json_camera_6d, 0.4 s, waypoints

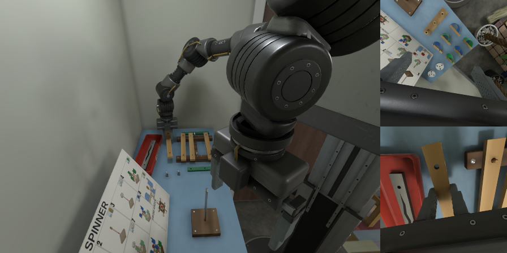R -125 64 1096, 1 85 53, 99 -9 13, 25. L 82 125 298, 1 85 53, 56 43 -71, 110. Base. Camera 687, -1 -85 -53
{"right": {"position": [-0.125, 0.064, 1.096], "rotation": [-0.155, -0.523, 0.838, 0.988, -0.090, 0.127], "gripper": 0.025}, "left": {"position": [0.082, 0.125, 0.298], "rotation": [0.831, -0.301, 0.468, 0.557, 0.433, -0.709], "gripper": 0.110}, "base": [0.000, 0.000, 0.000]}

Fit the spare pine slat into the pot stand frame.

{"right": {"position": [-0.032, -0.003, 1.056], "rotation": [-0.070, -0.508, 0.859, 0.997, -0.048, 0.053], "gripper": 0.000}, "left": {"position": [0.083, 0.125, 0.297], "rotation": [0.831, -0.300, 0.468, 0.556, 0.434, -0.709], "gripper": 0.110}, "base": [0.000, 0.000, 0.000]}
